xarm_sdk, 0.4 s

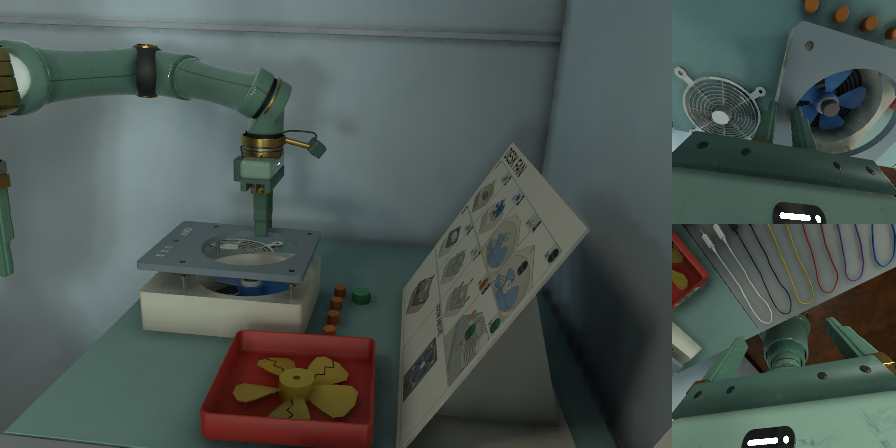R 440 -86 1014, 0 0 -100, 0 -100 0, 110. L 415 475 889, -1 0 -100, 27 -96 0, 21. Base. Camera 861 -351 1205, -34 89 -31, 93 37 3
right.set_servo_cartesian([440.1, -86.3, 1014.0, 180.0, 0.1, 0.0])
right.set_gripper_position(850)
left.set_servo_cartesian([415.1, 475.3, 889.1, -179.9, 0.5, 15.4])
left.set_gripper_position(160)
base.move(0.0, 0.0, 0.0)

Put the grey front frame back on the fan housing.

right.set_servo_cartesian([440.6, -86.9, 1013.8, 180.0, 0.1, 0.0])
left.set_servo_cartesian([413.4, 477.7, 859.8, -179.9, 0.5, 15.4])
left.set_gripper_position(1)
base.move(0.0, -0.1, 0.0)
